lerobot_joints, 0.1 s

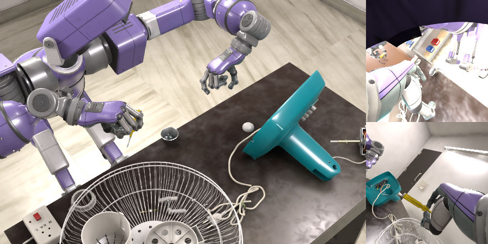R joints 143 53 -72 128 -116 48 -135, 519 -11 292, 48 39 -78, 52 60 62, 2, tips 19 34 106, 19 56 108, 6 45 63, -10 43 55. L joints 20 92 34 100 -42 94 89, 409 352 140, 18 -15 -97, 27 96 -9, 41, tips 15 -9 117, 15 -85 118, 7 -43 74, -10 -40 66. Torso joints 213. Camera 1203 -369 1143, -55 40 -73, 61 79 -3
{"right_j1.pos": 142.7, "right_j2.pos": 52.7, "right_j3.pos": -72.4, "right_j4.pos": 128.0, "right_j5.pos": -115.9, "right_j6.pos": 47.6, "right_j7.pos": -134.9, "right_grip.pos": 2, "right_thumb_x.pos": 18.6, "right_thumb_y.pos": 33.7, "right_thumb_z.pos": 106.4, "right_index_x.pos": 19.2, "right_index_y.pos": 56.4, "right_index_z.pos": 107.8, "right_middle_x.pos": 6.4, "right_middle_y.pos": 44.7, "right_middle_z.pos": 62.8, "right_ring_x.pos": -9.9, "right_ring_y.pos": 42.7, "right_ring_z.pos": 55.3, "left_j1.pos": 19.9, "left_j2.pos": 92.1, "left_j3.pos": 34.3, "left_j4.pos": 99.9, "left_j5.pos": -42.1, "left_j6.pos": 93.7, "left_j7.pos": 89.2, "left_grip.pos": 43, "left_thumb_x.pos": 14.9, "left_thumb_y.pos": -8.5, "left_thumb_z.pos": 117.4, "left_index_x.pos": 15.4, "left_index_y.pos": -85.4, "left_index_z.pos": 118.5, "left_middle_x.pos": 6.6, "left_middle_y.pos": -43.5, "left_middle_z.pos": 73.6, "left_ring_x.pos": -9.8, "left_ring_y.pos": -40.1, "left_ring_z.pos": 65.9, "t1.pos": 213.0}

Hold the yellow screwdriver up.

{"right_j1.pos": 142.8, "right_j2.pos": 52.7, "right_j3.pos": -72.4, "right_j4.pos": 128.0, "right_j5.pos": -115.8, "right_j6.pos": 47.7, "right_j7.pos": -134.9, "right_grip.pos": 1, "right_thumb_x.pos": 19.7, "right_thumb_y.pos": 40.2, "right_thumb_z.pos": 104.0, "right_index_x.pos": 20.4, "right_index_y.pos": 48.7, "right_index_z.pos": 102.8, "right_middle_x.pos": 6.5, "right_middle_y.pos": 44.7, "right_middle_z.pos": 62.7, "right_ring_x.pos": -9.9, "right_ring_y.pos": 42.4, "right_ring_z.pos": 55.6, "left_j1.pos": 20.0, "left_j2.pos": 92.8, "left_j3.pos": 34.3, "left_j4.pos": 98.3, "left_j5.pos": -41.9, "left_j6.pos": 94.9, "left_j7.pos": 88.5, "left_grip.pos": 42, "left_thumb_x.pos": 14.9, "left_thumb_y.pos": -8.4, "left_thumb_z.pos": 117.3, "left_index_x.pos": 15.4, "left_index_y.pos": -85.3, "left_index_z.pos": 118.5, "left_middle_x.pos": 6.6, "left_middle_y.pos": -43.8, "left_middle_z.pos": 73.5, "left_ring_x.pos": -9.8, "left_ring_y.pos": -40.1, "left_ring_z.pos": 66.0, "t1.pos": 213.0}
